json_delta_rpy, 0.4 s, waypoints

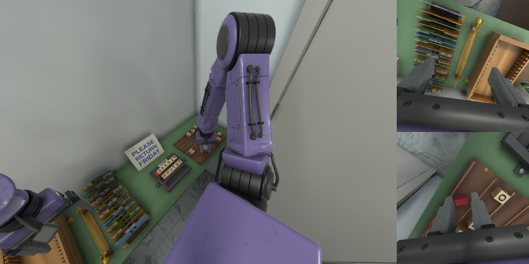R 291 -455 49, 1 0 -100, 79 61 1, 30. L 419 58 213, 0 0 -100, 0 100 0, 94. Base. Head -58 46. Camera 92 -69 633, 37 -59 -72, -85 -53 0

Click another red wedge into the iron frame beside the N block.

{"right": {"position": {"x": -1.1, "y": -6.1, "z": -25.0}, "rotation": {"roll": -0.5, "pitch": 0.2, "yaw": 1.7}}, "left": {"position": {"x": 0.4, "y": 0.8, "z": -0.4}}, "base": {"forward": 0.1, "left": 0.0, "turn_left": 0.0}}
